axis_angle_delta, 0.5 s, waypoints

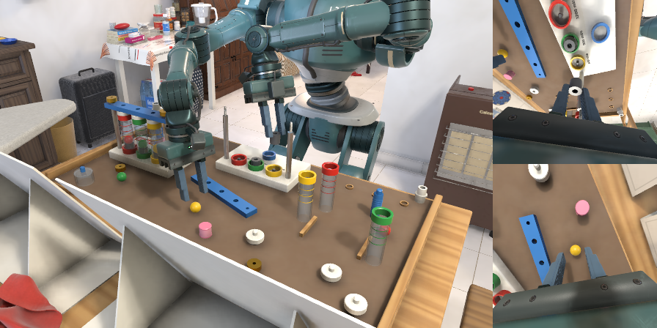R 616 -26 66, 5 17 -98, 97 -26 0, 38. L 410 54 151, 18 30 -94, -85 52 0, 23. Base. Camera 1152 466 526, -73 -49 -48, -55 83 0

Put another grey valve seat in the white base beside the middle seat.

right position: 0.0 0.0 0.0
left position: 0.1 0.1 -4.6; rotation: -0.27 -0.22 0.94 1.3; gripper: 0.0
base: 0.0 0.0 0.0
